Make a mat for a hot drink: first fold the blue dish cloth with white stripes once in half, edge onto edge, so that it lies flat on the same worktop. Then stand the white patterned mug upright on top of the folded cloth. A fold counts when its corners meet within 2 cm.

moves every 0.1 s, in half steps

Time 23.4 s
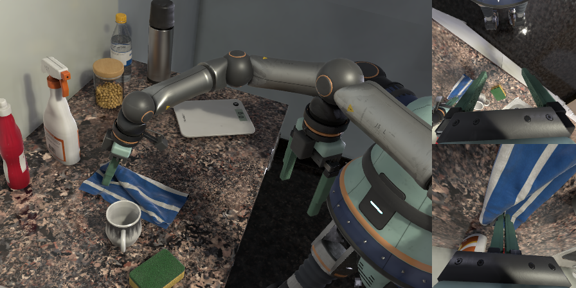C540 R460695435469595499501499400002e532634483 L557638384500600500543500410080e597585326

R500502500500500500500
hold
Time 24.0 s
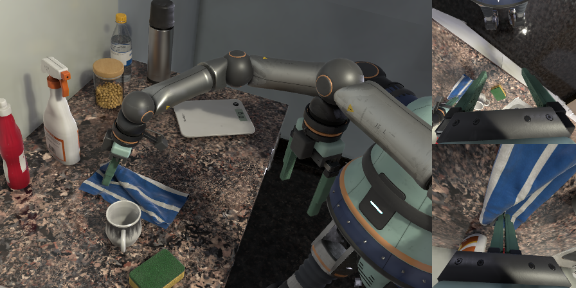C540 R460695435469595499501499400002e532634483 L557638384500600500543500410080e597585326

R496478496
R496470494
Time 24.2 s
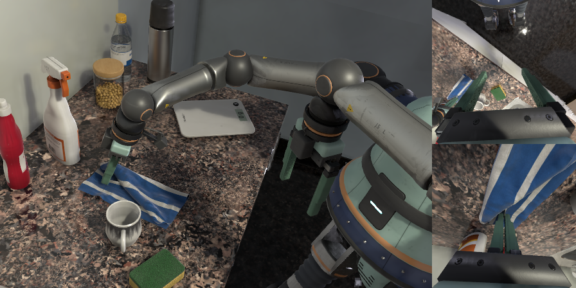C540 R459693435469595499501500400002e531633483 L557638384500600500543500410080e597585326

R496470494
R498482498
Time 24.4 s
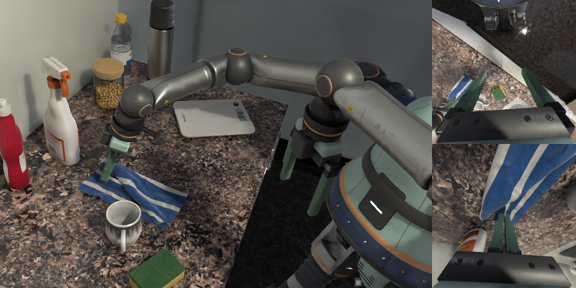C540 R459689434469595499501499400002e531632482 L557638384500600500543500410080e597585326

hold
hold
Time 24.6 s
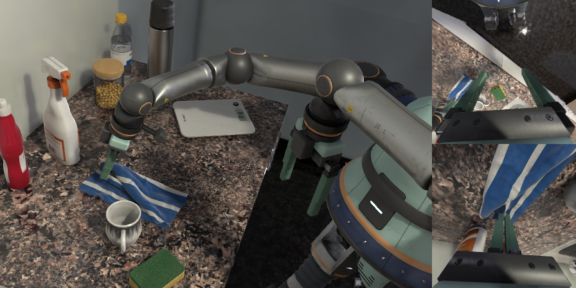C540 R459689434469595499501499400002e531632482 L557638384500600500543500410080e597585326

hold
R494486498500506500500
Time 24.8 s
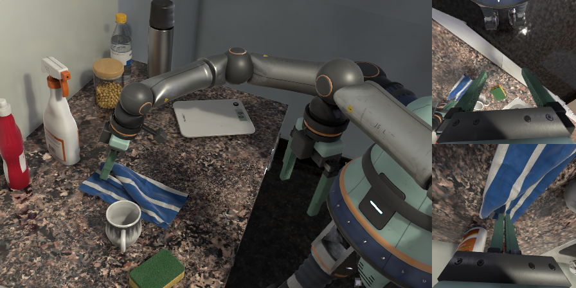C540 R459689434469595499501500400002e531632482 L557638384500600500543500410080e597585326

R488472495498514500500
R481462491496524500500
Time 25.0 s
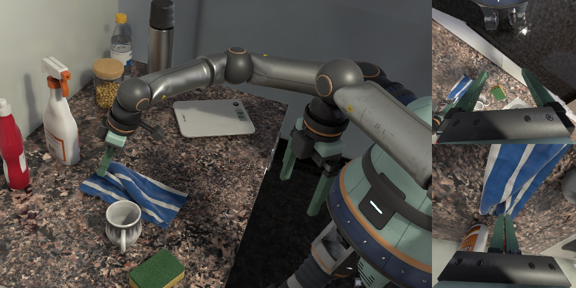C540 R457685433469595500494498400002e530631480 L557638384500600500543500410080e597585326

R475464487494532500500
R467488488494536502500
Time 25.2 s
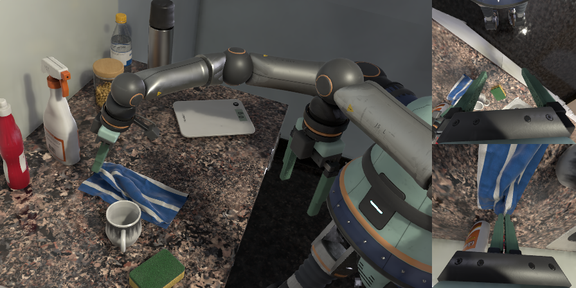C540 R455682432469595502485497401002e529629476 L557638384500600500543500410080e597585326

R463518488494534502500
R469530492496526502500
